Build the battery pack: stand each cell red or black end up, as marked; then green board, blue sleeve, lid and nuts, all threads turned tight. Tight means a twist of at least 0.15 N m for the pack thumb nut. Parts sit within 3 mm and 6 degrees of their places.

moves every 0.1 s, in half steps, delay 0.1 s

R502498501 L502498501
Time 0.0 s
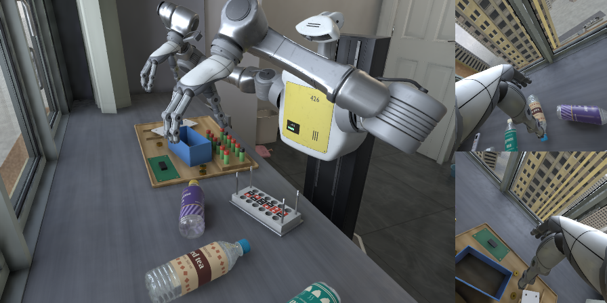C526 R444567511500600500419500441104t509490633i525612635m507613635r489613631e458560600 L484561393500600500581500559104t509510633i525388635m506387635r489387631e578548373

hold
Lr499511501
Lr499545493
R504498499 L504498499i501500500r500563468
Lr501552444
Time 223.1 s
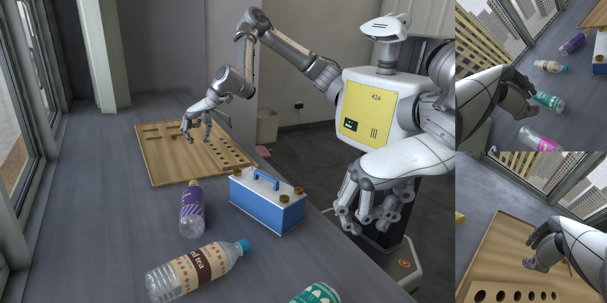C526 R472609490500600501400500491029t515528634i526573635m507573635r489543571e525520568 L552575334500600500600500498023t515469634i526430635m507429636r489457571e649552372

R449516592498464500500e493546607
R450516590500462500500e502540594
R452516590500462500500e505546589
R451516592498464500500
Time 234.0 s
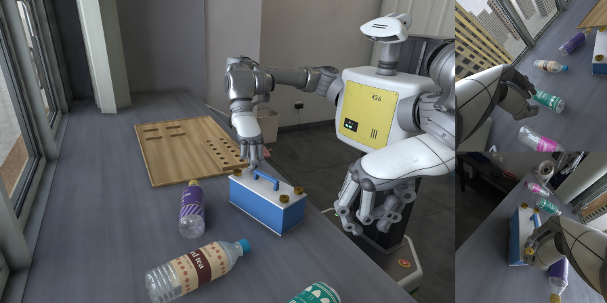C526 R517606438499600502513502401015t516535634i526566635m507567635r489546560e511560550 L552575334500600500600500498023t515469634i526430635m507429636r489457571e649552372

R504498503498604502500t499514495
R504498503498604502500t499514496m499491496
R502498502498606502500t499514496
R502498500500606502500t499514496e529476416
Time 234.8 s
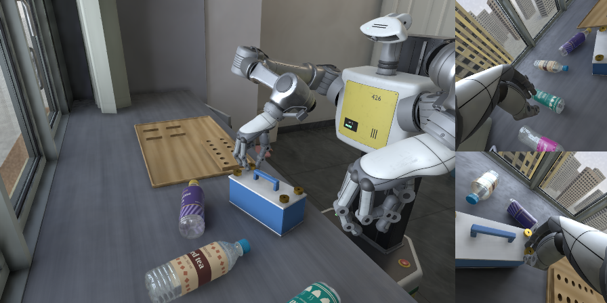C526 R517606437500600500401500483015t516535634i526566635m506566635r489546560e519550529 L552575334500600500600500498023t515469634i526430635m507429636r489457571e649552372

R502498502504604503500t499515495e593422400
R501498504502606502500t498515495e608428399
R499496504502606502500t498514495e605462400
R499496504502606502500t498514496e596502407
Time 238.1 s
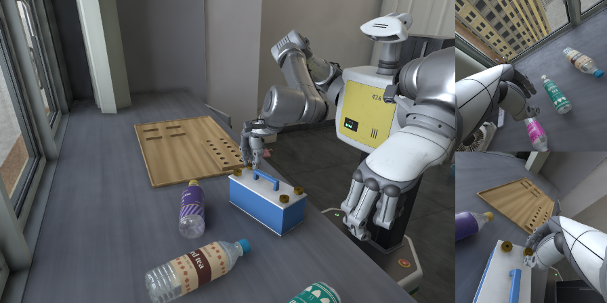C526 R517605437500600501460499592019t516533634i526568636m507568636r489546560e551536496 L552575334500600501579499561028t515471634i526427635m507428636r489457571e655524384

R489450516489484504500t499492500i500508499m500508499r500498505e506442530 L499494504498408500500e442496507
R483464523483476505500t498490500i500511499m500510499r500499506e488438553 L497498518498420500500
R478488526481470504500t498489500i500511500m500511500r500499506 L491510537498444500500
R476506528481468504500t498489500i500511500m500511500r500499506 L485516554498460498500
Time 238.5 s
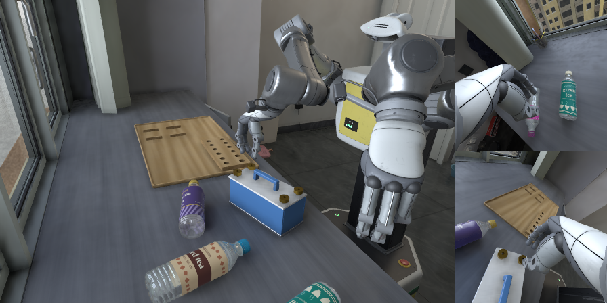C526 R514596439498600494451504587034t514525634i526576635m507576635r489545565e552524503 L552575335499600501527500596028t515471634i526427635m507428636r489457571e647523385

R478514528479468504500t498489500i500511500m500511500 L484520562500464498500
R478518526479468504500t498489500i500511500m500510500r500499503 L483522566500464500500
R477518526479468504500t498489500i500511500m500510500 L483522568500464500500e440488525
R477518526479468504500t498489500i500510500m500511500r500500501 L481520568500462498500
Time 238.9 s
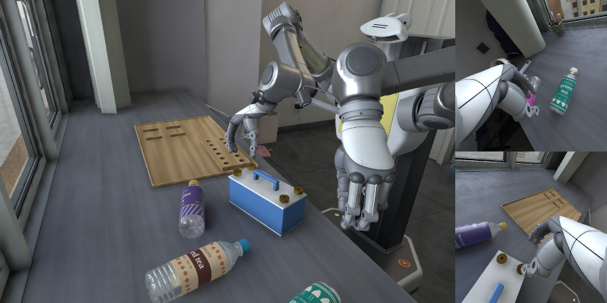C526 R509599443498598479431514571062t512512634i526590635m507590635r489544570e544516519 L548580347499600500498500600028t515471634i526427635m507428636r489457571e638520389

R476518528479468504500t498489500i500510500m500511500e453502572 L481520568500462498500
R476520528479468504500t498489499i500510500m500511500e453512574 L483520566500464498500
R476520528479468504500t498490499i500508501m500511500e455516575 L483520566500464500500
R477518526479468504500 L483520566500462500500
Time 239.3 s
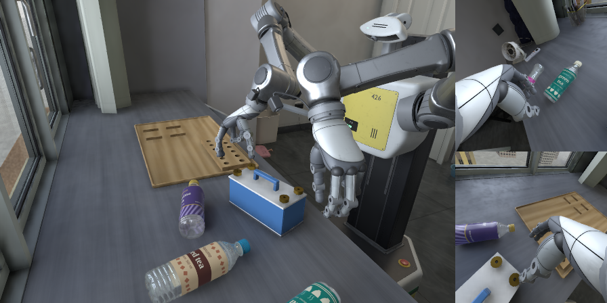C526 R504603448502594465416521550091t510497634i526604635m507604635r489544571e535515535 L544585361500600500471500596028t515471634i526427635m507428636r489457571e626518395

R475518526478470506500i500504500 L483520566502462498500
R473520525478470506500 L481522566502464498500
R475522526479468504500 L481520566500464500500e435506542
R474520528479468504500 L483520566500464500500e435502550
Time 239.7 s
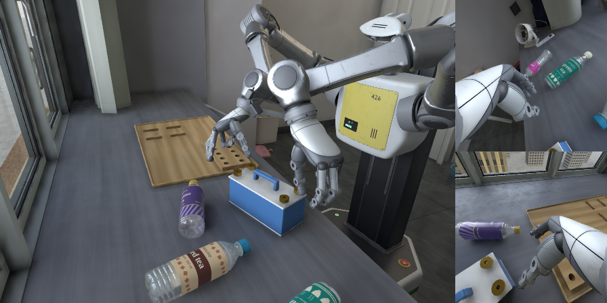C526 R499607452509587452406523526104t509491633i526610636m507612635r489544571e527519551 L540590374500600500446500584028t515471634i526427635m507428636r489457571e614519402

R472520527479468504500 L483520566500464500500e438510547
R473520525479468504500 L483520566500464500500e441520539
R473520523479468504500 L484520562500464498500e444524536
R471520523479468504500 L488522553502468498500e451524531
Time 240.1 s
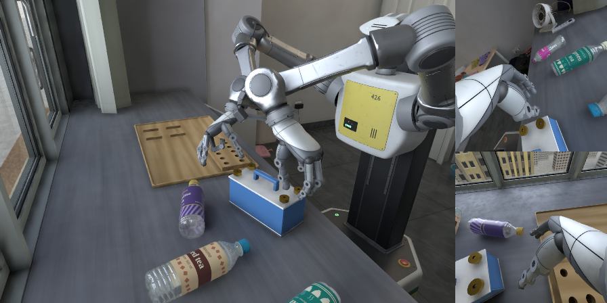C526 R494611457519580444403522499104t509491633i526610636m507612635r489544571e519530567 L536595388499600499425500566028t515471634i526427635m507428636r489457571e602519411

R471520523477468504500 L491524537502478500500
R471520523476470506500 L496518520
R471520521478470506500 L501506506500496500500
R474520519479468504500
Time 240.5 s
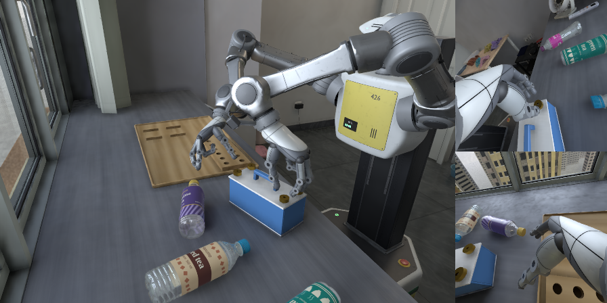C526 R489616461531572438405517472104t509491633i526610636m507612635r489544571e515543582 L533599397500600499415500553028t515471634i526427635m507428636r489457571e596522416

R477520514479468504500
R480522510479470504500
R487522502479470504500
R505518483481472504500
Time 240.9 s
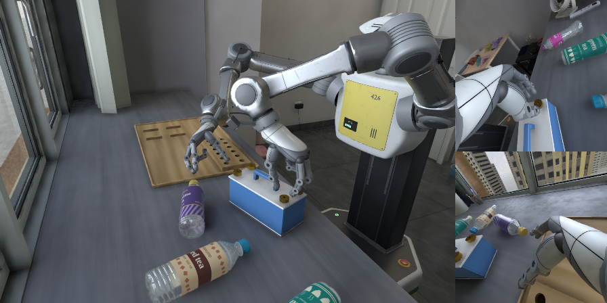C526 R485620465544564437414508449104t509491633i526610636m507612635r489544571e512556588 L533600397500600499415500552028t515471634i526427635m507428636r489457571e596522416

R529514459485478503500
R546508442489486502500
R556502436
R558498434
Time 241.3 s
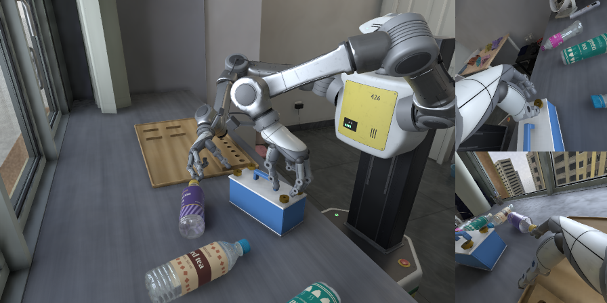C526 R490623457553558438424500435104t509491633i526610636m507612635r489544571e510567584 L533600397500600499415500552028t515471634i526427635m507428636r489457571e596522416

R557498436
R552498445
R539498457 L502500500
R525498474
